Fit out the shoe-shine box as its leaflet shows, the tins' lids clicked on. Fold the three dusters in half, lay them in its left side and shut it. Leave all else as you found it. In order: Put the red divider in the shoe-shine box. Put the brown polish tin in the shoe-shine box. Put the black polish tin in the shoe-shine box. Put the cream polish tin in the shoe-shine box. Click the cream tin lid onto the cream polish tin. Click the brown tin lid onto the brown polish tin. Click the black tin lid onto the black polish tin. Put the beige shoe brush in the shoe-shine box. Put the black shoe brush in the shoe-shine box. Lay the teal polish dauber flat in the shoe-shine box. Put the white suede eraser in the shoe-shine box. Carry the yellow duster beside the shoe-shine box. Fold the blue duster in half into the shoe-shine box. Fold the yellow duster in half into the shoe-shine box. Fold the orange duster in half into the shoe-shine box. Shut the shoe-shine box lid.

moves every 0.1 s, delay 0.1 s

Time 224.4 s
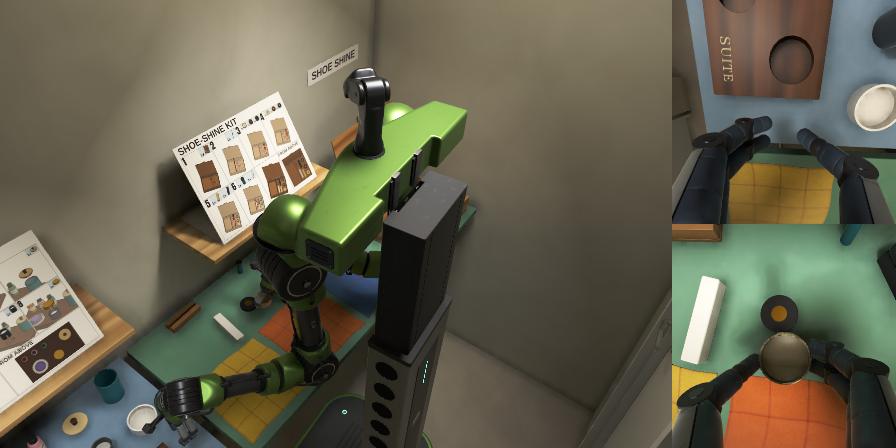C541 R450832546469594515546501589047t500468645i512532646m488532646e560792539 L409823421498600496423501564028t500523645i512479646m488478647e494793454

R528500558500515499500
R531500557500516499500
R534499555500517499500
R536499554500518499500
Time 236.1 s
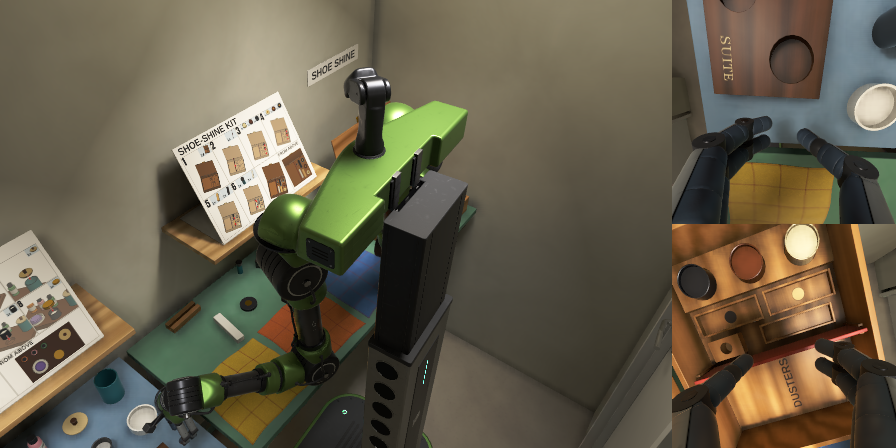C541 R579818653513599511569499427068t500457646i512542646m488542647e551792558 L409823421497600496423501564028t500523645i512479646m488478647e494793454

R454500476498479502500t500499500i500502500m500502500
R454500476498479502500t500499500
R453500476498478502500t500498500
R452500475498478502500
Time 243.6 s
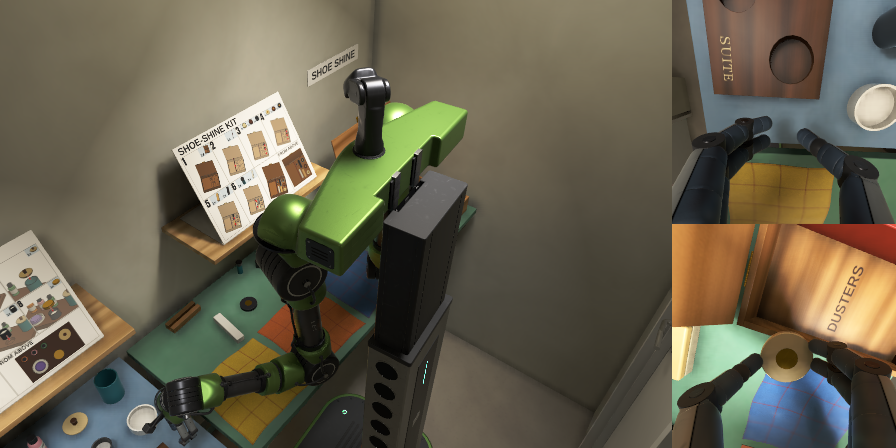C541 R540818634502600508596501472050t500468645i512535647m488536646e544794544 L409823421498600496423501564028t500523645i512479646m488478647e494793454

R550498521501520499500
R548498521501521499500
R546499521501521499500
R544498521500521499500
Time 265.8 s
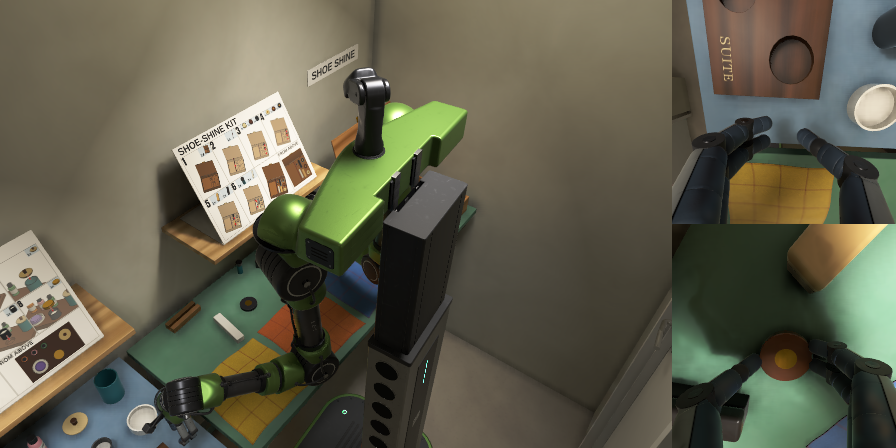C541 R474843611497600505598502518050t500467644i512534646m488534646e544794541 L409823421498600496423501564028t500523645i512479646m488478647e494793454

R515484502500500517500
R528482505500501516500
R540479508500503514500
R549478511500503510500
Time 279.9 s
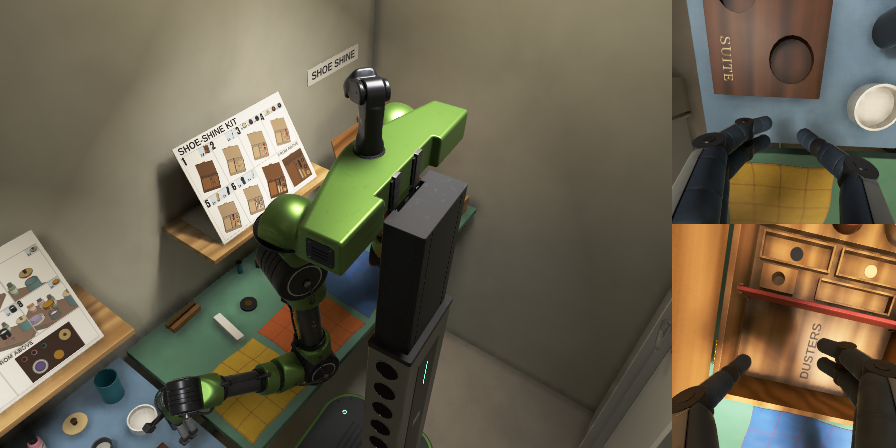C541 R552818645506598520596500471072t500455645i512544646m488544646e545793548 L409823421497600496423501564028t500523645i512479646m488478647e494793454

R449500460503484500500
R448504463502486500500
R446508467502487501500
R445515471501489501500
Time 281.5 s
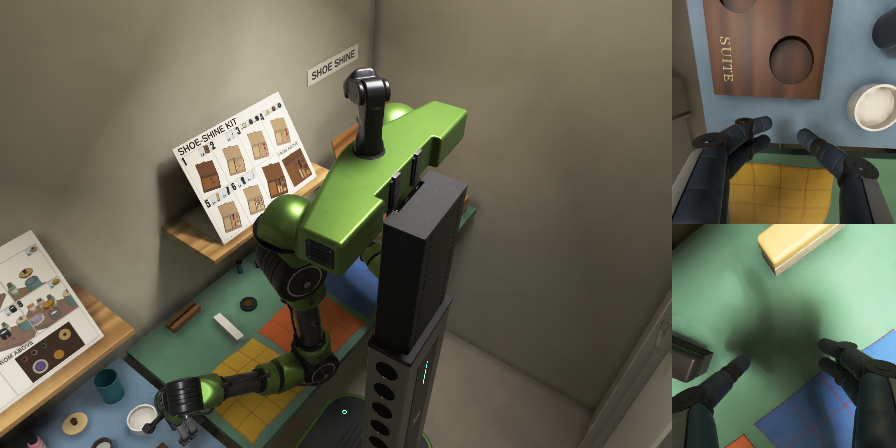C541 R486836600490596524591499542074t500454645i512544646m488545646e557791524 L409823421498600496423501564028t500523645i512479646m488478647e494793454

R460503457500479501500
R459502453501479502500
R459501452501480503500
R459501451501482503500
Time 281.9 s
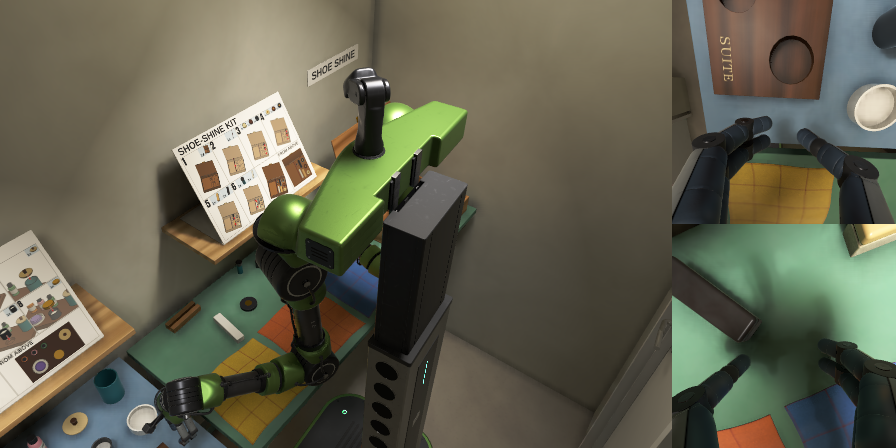C541 R472838585483596522578499563074t500454645i512544646m488545646e560791528 L409823421498600496423501564028t500523645i512479646m488478647e494793454

R459501451501483502500
R458501451501486502500
R457500452501488502500
R456500453500491502500
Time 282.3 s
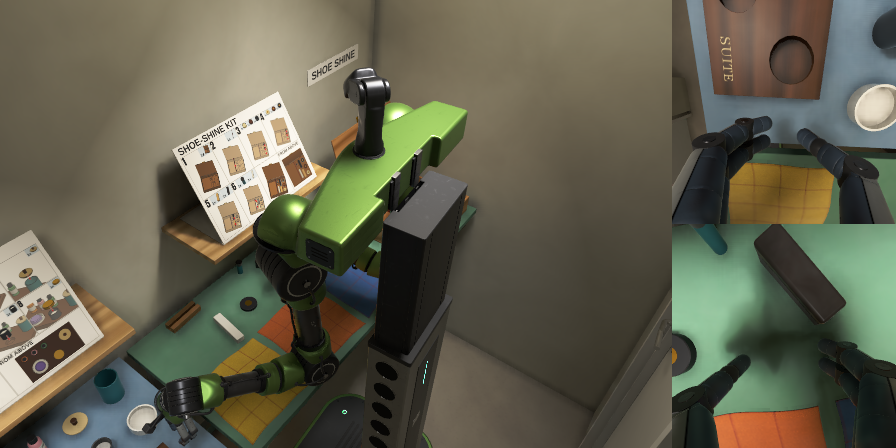C541 R458838569478595520565499576074t500454645i512544646m488545646e560792535 L409823421498600496423501564028t500523645i512479646m488478647e494793454

R455500455500493502500
R457500459500495502500
R460500463500496502500
R467499471
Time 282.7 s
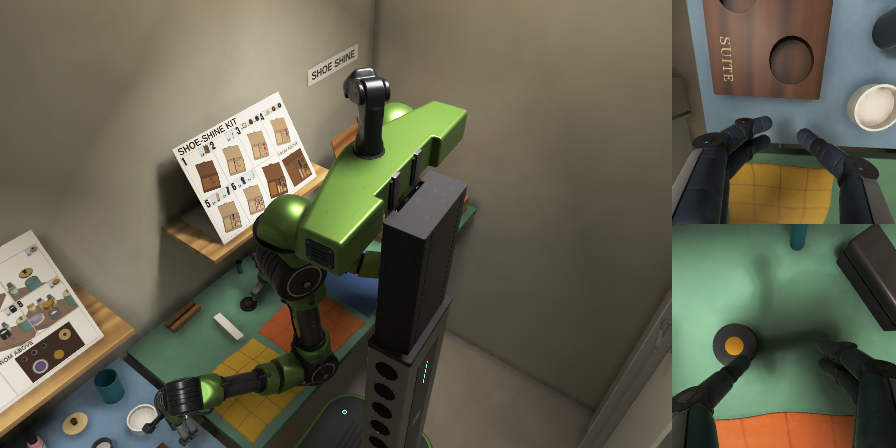C541 R443839553475595519558499581074t500454645i512544646m488545646e551793540 L409823421498600496423501564028t500523645i512479646m488478647e494793454

R474499478
R485499487
hold
hold
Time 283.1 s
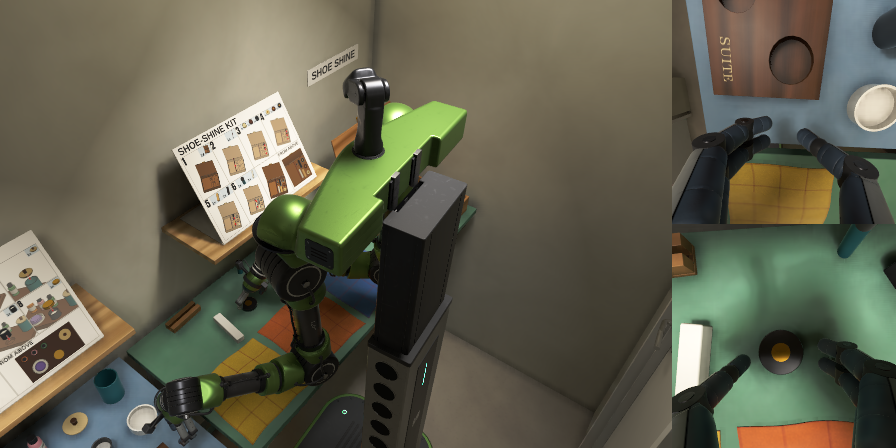C541 R435839546474595519557500582074t500454645i512544646m488545646e545794542 L409823421498600496423501564028t500523645i512479646m488478647e494793454

hold
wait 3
R502500501
hold
hold
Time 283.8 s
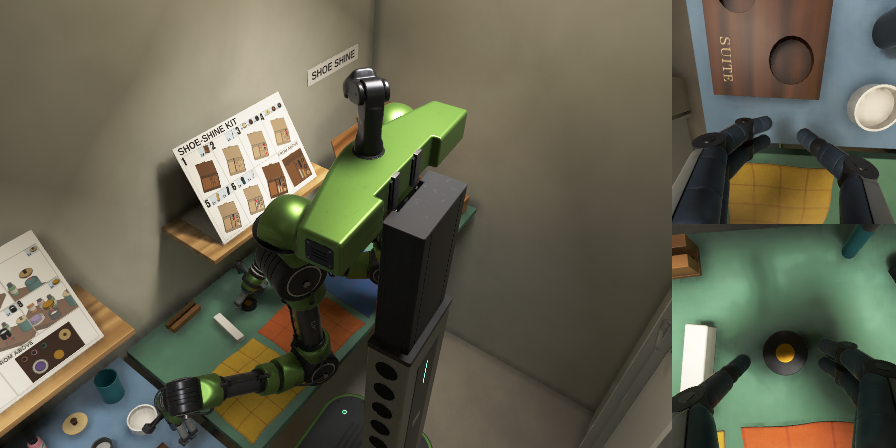C541 R435839546473595519557500582074t500454645i512544646m488545646e546794541 L409823421498600496423501564028t500523645i512479646m488478647e494793454

hold
hold
R500500500499500498500
R500501501497500496500m500499500
R498503502495500493500
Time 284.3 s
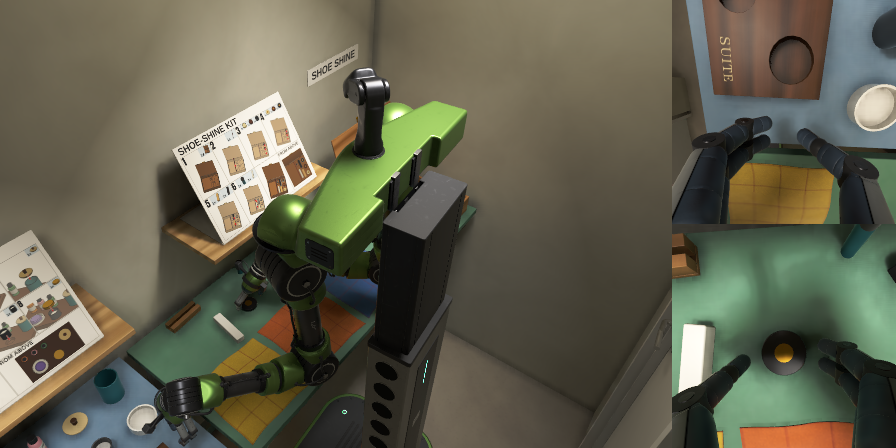C541 R435839546474595518557500582074t500454645i512544646m488545646e544794542 L409823421498600496423501564028t500523645i512479646m488478647e494793454

R498504502493500491500
R498505502492500489500
R498505502492500489500t500501500i500499500m500499500
R498507502492500488500t500505500i500496500m500496500
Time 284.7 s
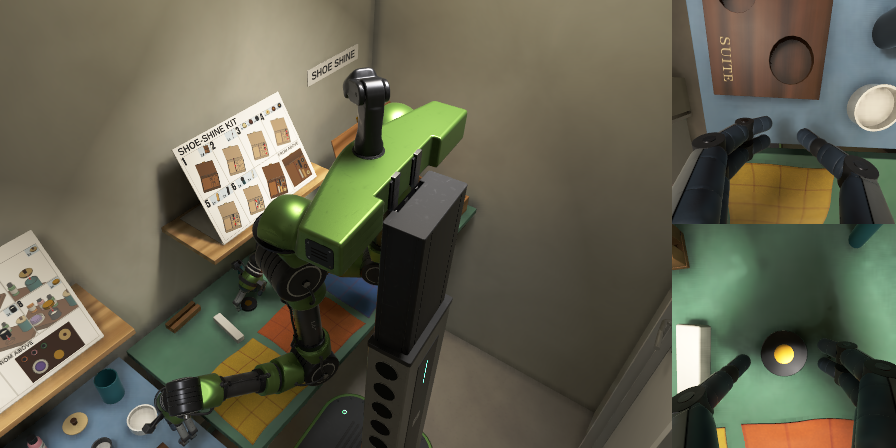C541 R434841547485598510557500582073t500454645i512544646m488545646e537793543 L409823421498600496423501564028t500523645i512479646m488478647e494793454

R499508501492500489500t500503500i500498500m500498500
R500507501494500491500t500505500i500496500m500496500
R501506500495500493500t500499500i500500501m500499500
Rt500499500
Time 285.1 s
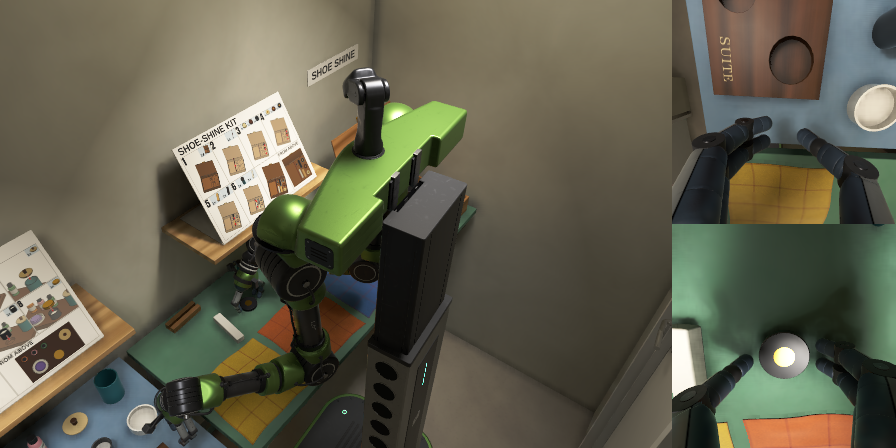C541 R434843547497600502557500582066t500459645i512541646m488541646e530793544 L409823421498600496423501564028t500523645i512479646m488478647e494793454

R500501500m500501500
hold
R501500500
hold
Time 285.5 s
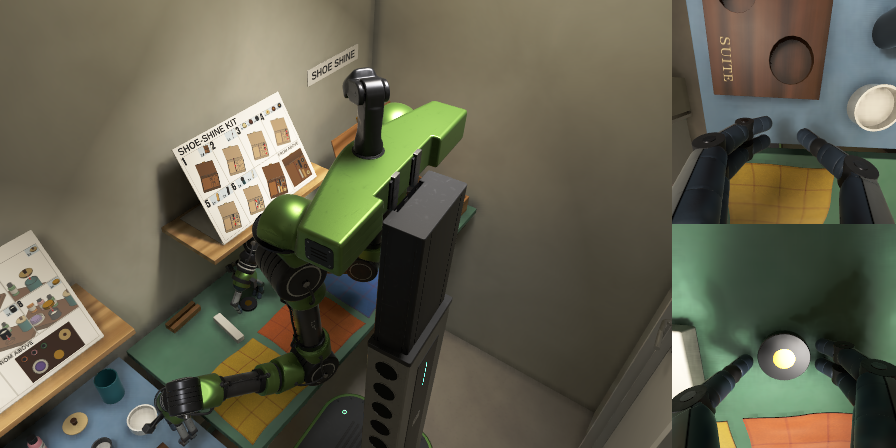C541 R434844547500600501557500582068t500457645i512542647m488542646e529792545 L409823421498600496423501564028t500523645i512479646m488478647e494793454

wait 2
Rt500504500i500496499m500496500
Rt500505500i500495499m500495500
Rt500505500i500495500m500495500
Rt500505500i500495500m500495500
Rt500505500i500495500m500495500
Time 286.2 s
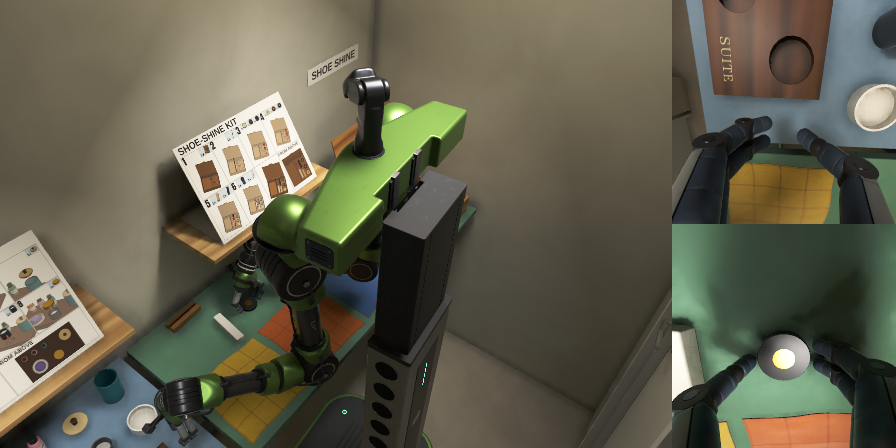C541 R434844547500600501557500582059t500462645i512538646m488538646e529792545 L409823421498600496423501564028t500523645i512479646m488478647e494793454

Rt500505500i500495500m500495500
Rt500505500i500495500m500495500
Rt500499500i500501500m500495500
Rt500504500i500497500m500497500
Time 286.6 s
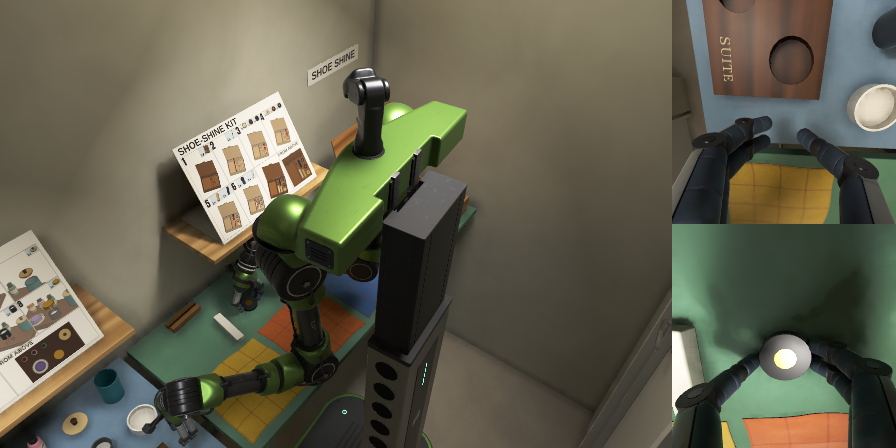C541 R434844547500600501557500582054t500464645i512535646m488535647e529792545 L409823421498600496423501564028t500523645i512479646m488478647e494793454

Rt500513498i500490499m500491499
Rt500522494i500484497m500485497
Rt500522493i500483496m500483496
Rt500522493i500481496m500482496
Rt500521494m500481496
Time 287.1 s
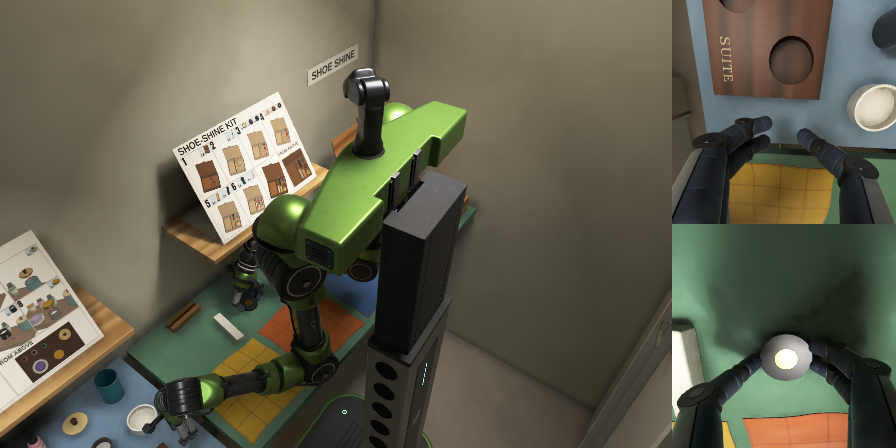C541 R434844547500600501557500582050t500468645i512534647m488535646e529792545 L409823421498600496423501564028t500523645i512479646m488478647e494793454

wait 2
R501497500502500504500
R502494499505500508500
R506491499509500513500
R512489499511500516500
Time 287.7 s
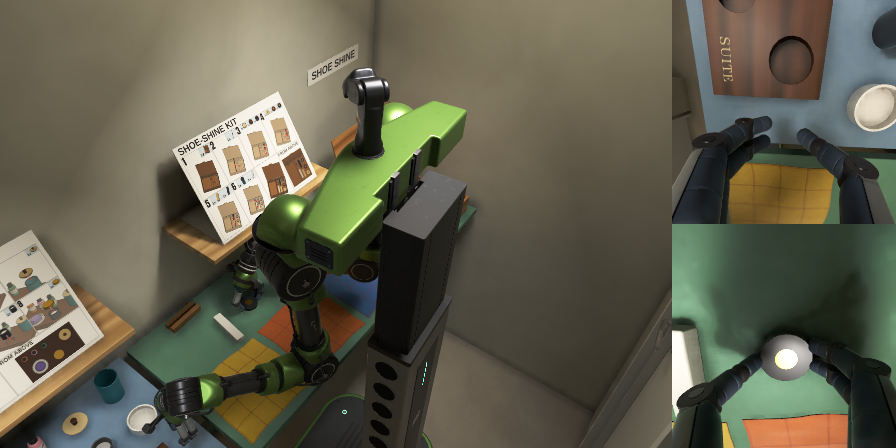C541 R434843547494600504557500582049t500468645i512534647m488535646e533793543 L409823421498600496423501564028t500523645i512479646m488478647e494793454

R522488505512501516500
R532488514510502514500
R541490527507503509500
R547493538503504505500
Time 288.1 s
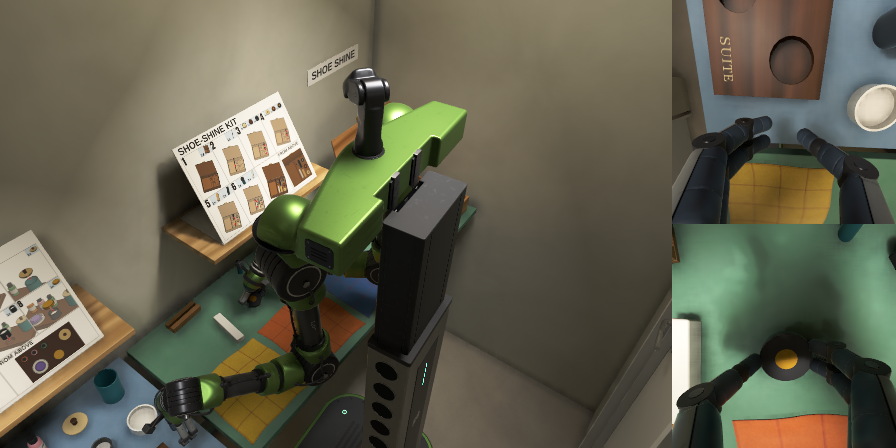C541 R441839550477596516558500581049t500468645i512534647m488535646e551793540 L409823421498600496423501564028t500523645i512479646m488478647e494793454

R549495545501505501500
R549496548500506500500
R547497550499510499500
R546498551499513498500
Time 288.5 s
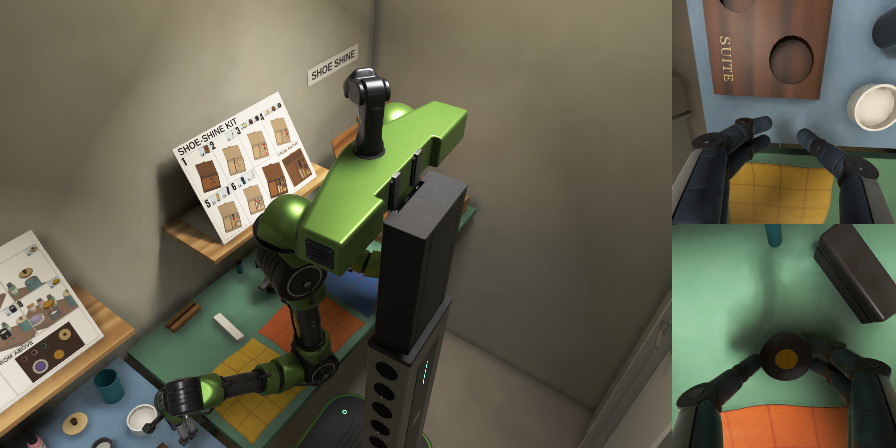C541 R457837565476595519563501578049t500468645i512534647m488535646e561792533 L409823421498600496423501564028t500523645i512479646m488478647e494793454

R545498552498516497500
R545498552498518497500
R546498552498520497500
R546497551498521497500
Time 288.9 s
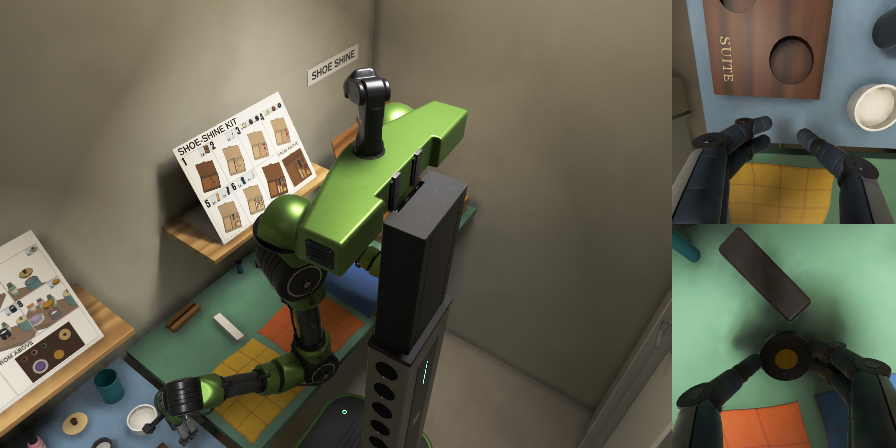C541 R472837583481596520576502565049t500468645i512534647m488535646e560791526 L409823421497600496423501564028t500523645i512479646m488478647e494793454

R546496548498523497500
R544494545499523498500
R541492541500524498500
R539490540501524499500
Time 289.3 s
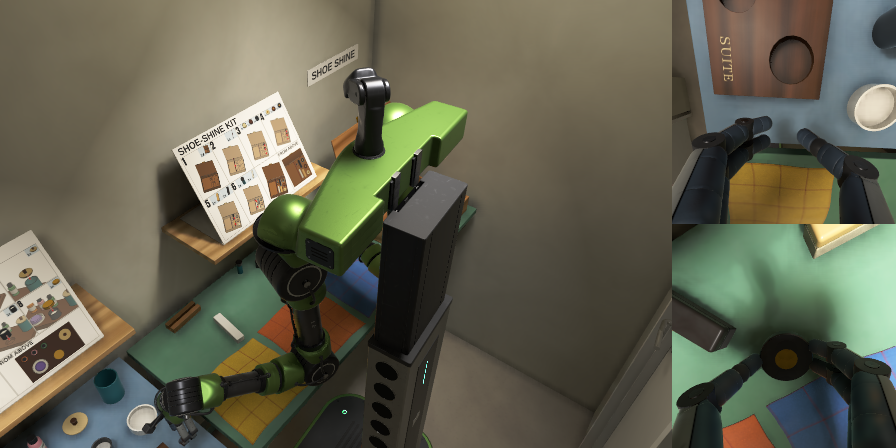C541 R489835601489597522591501541049t500468645i512534647m488535646e555791523 L409823421498600496423501564028t500523645i512479646m488478647e494793454

R540488541501524499500
R542486542500524499500
R546482541499521499500
R550479538499519499500
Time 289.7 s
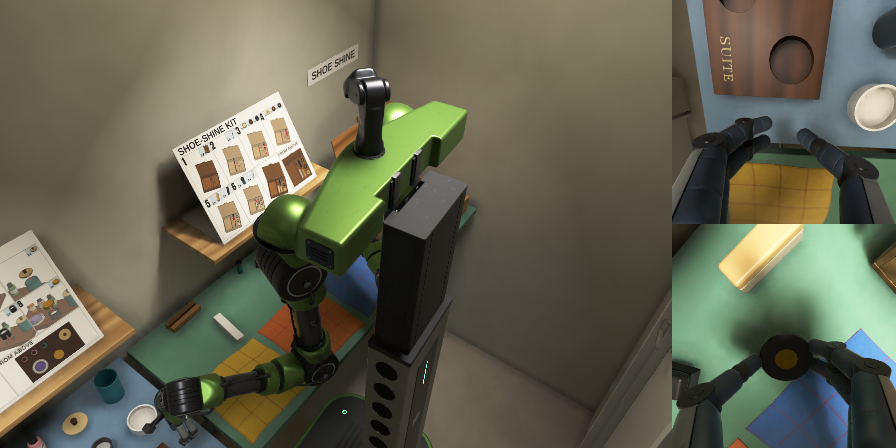C541 R500831613495597523598501518049t500468645i512534647m488535646e550792524 L409823421498600496423501564028t500523645i512479646m488478647e494793454

R555476533499516499500
R558475528499514499500
R560475526499513499500
R561477526498513499500
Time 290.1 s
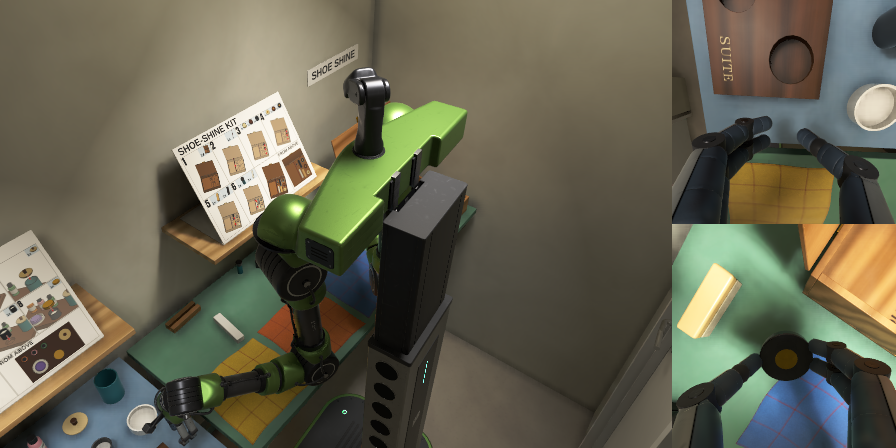C541 R519823624499597523600501499049t500468645i512534647m488535646e545793530 L409823421498600496423501564028t500523645i512479646m488478647e494793454

R559482531498514500500
R556488537497517500500
R552494542497520500500
R548497544496522501500
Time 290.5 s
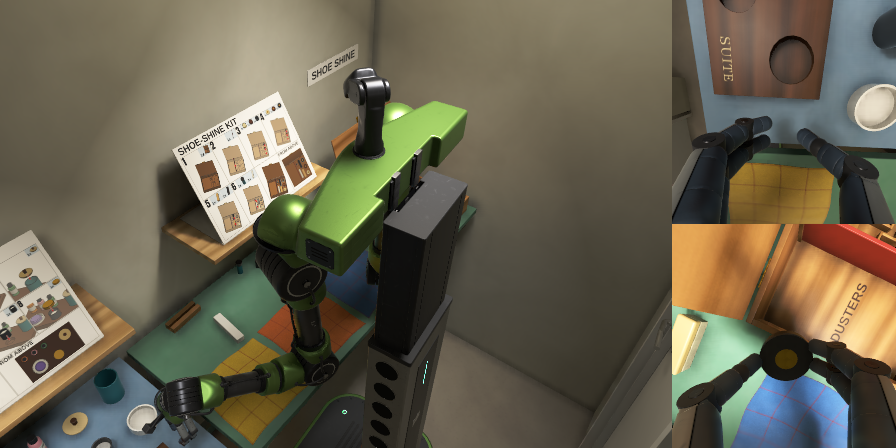C541 R538818635503598520598501482049t500468645i512534647m488535646e544794543 L409823421497600496423501564028t500523645i512479646m488478647e494793454

R543499542496523501500
R540499539496523501500
R537500537497523501500
R537500536497523501500
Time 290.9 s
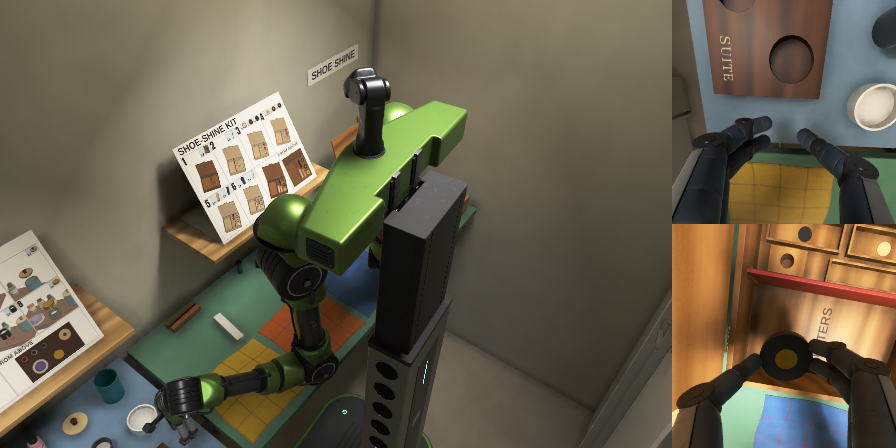C541 R553818649505599514590501456049t500468645i512534647m488535646e547792557 L409823421497600496423501564028t500523645i512479646m488478647e494793454

R536500535497523502500
R536500535496523502500
R535500536497523502500
R534501538497523502500
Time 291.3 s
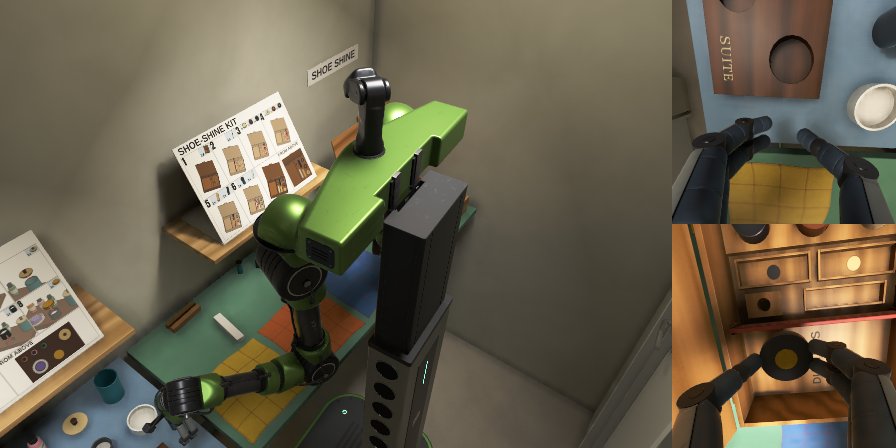C541 R565818662506600507575500434049t500468645i512534647m488535646e552789569 L409823421497600496423501564028t500523645i512479646m488478647e494793454

R532504541498523502500
R529506543498523502500
R526509546498523502500
R522511547498523502500
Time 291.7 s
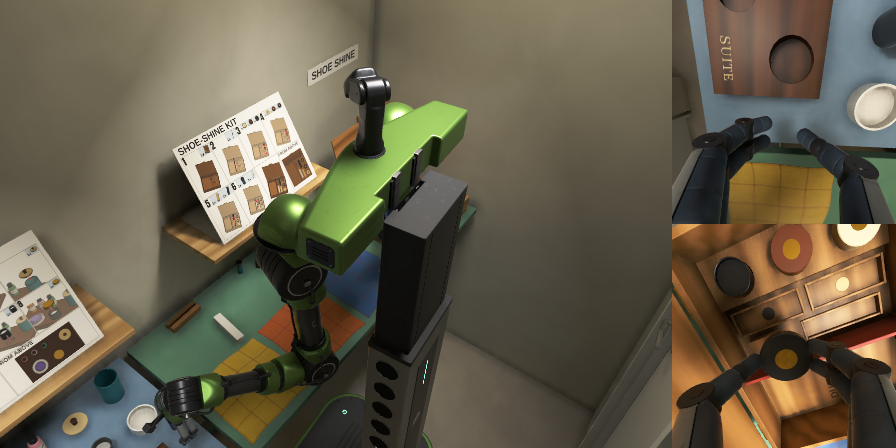C541 R575820676504600502554499416049t500468645i512534647m488535646e557783582 L409823421497600496423501564028t500523645i512479646m488478647e494793454

R519512547499522501500
R515512543499520501500
R511510535500516501500
R507508526500512501500
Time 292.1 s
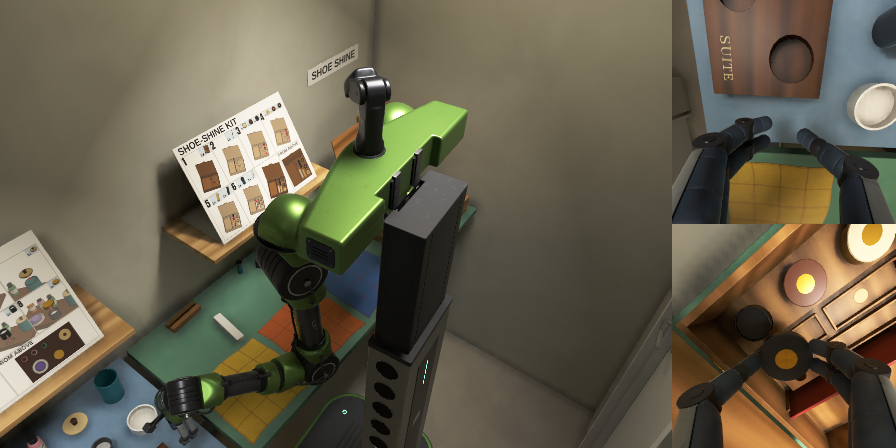C541 R581824692502600498532498405049t500468645i512534647m488535646e561775595 L409823421497600496423501564028t500523645i512479646m488478647e494793454

R504504515501507500500
hold
hold
Rt500520495i500480495
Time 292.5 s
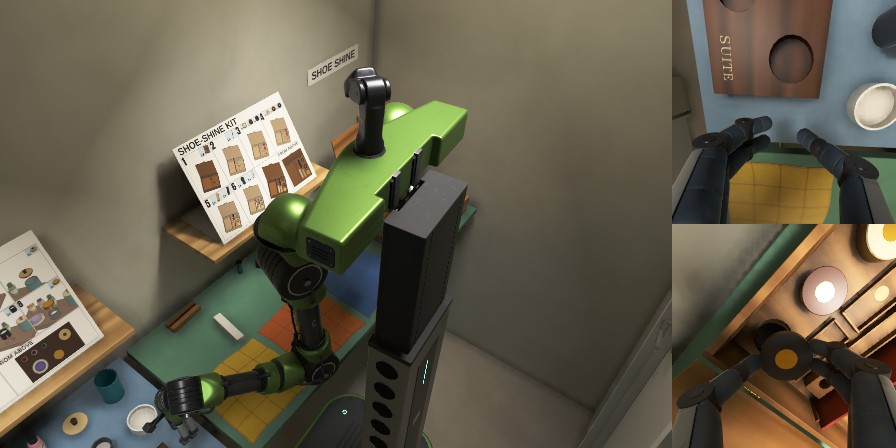C541 R583826697501600498523498403049t500468645i512534647m488535646e561772599 L409823421497600496423501564028t500523645i512479646m488478647e494793454

hold
hold
hold
hold
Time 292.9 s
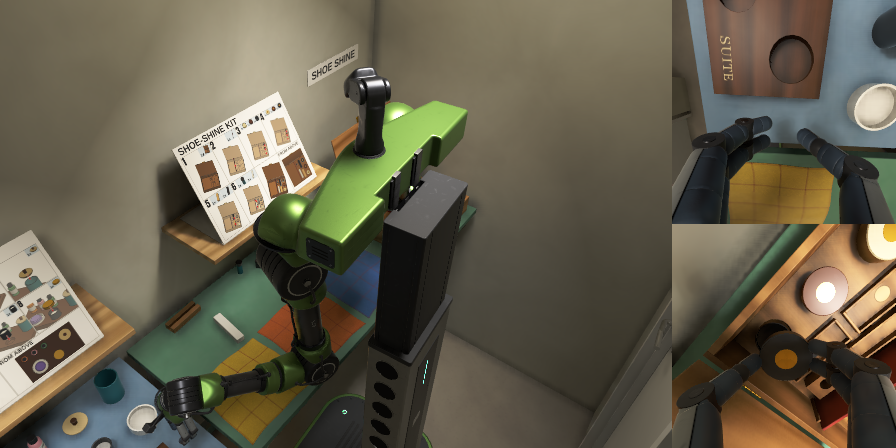C541 R583826697501600499524498403049t500468645i512534646m488534646e561773598 L409823421497600496423501564028t500523645i512479646m488478647e494793454

R500499498
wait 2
R500500500
R500502503
R500505506
R501508507
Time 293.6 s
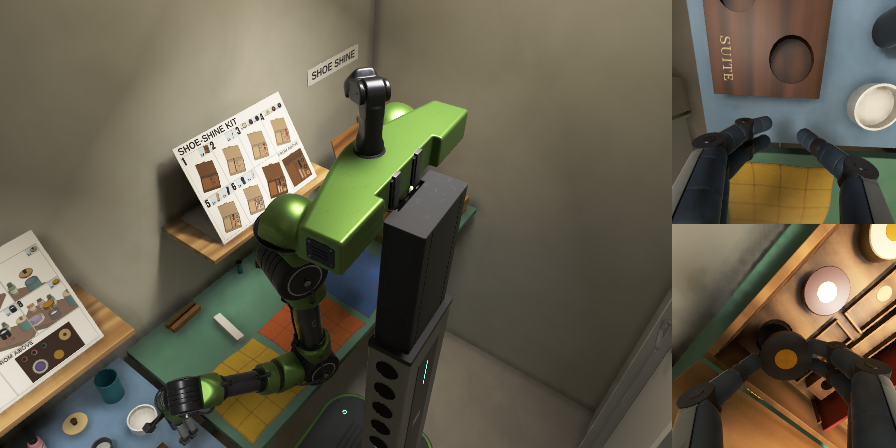C541 R583827698501600498524498403049t500468645i512534646m488534646e561772599 L409823421497600496423501564028t500523645i512479646m488478647e494793454

R501511506
R501512505
R501512504500500500500
R501512502
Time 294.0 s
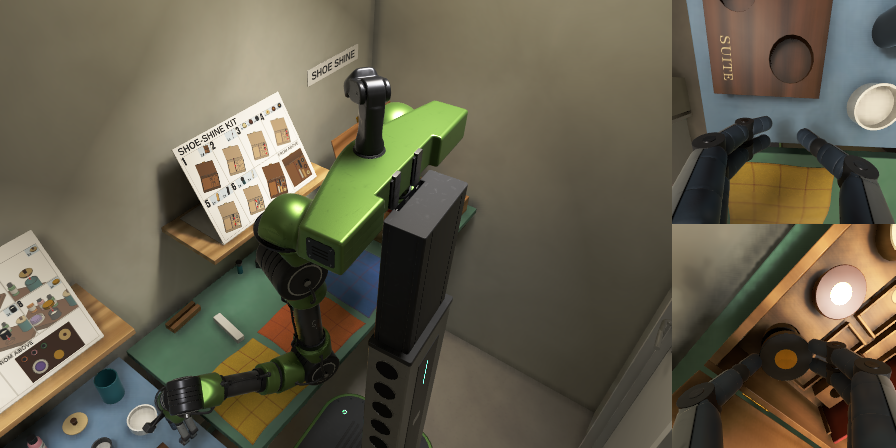C541 R583831701501600498524498403049t500468645i512534646m488534646e562770602 L409823421497600496423501564028t500523645i512479646m488478647e494793454

R500511500
R500508499
hold
hold
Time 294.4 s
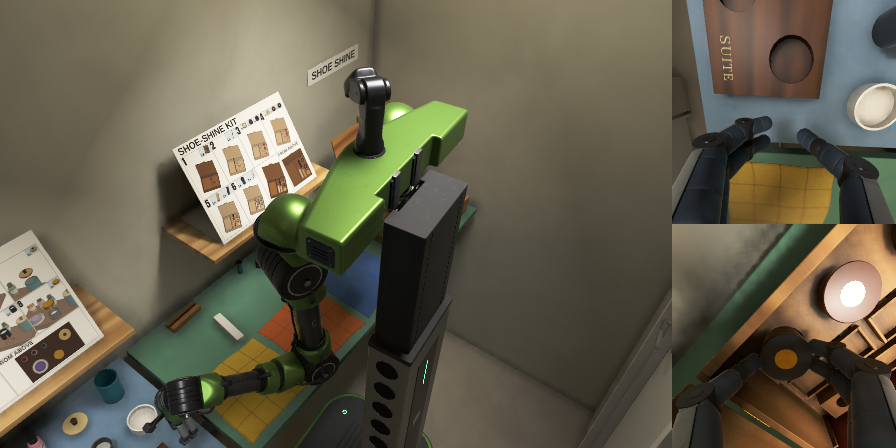C541 R583835701501600498524498403049t500468645i512534646m488534646e562769603 L409823421497600496423501564028t500523645i512479646m488478647e494793454

R500499499
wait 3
R501500499
R501501499
R501502499
R501502499
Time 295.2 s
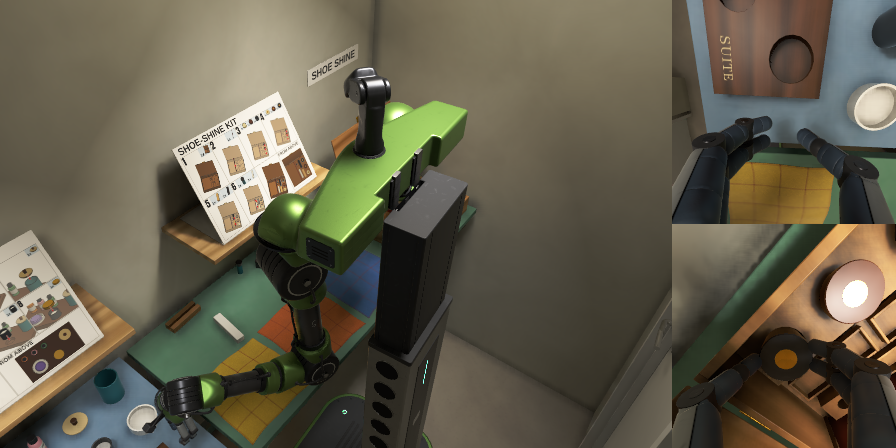C541 R583835701501600498524498403049t500468645i512534646m488534646e562769603 L409823421497600496423501564028t500523645i512479646m488478647e494793454

R501503499
R501504499
R500505499
R500506499
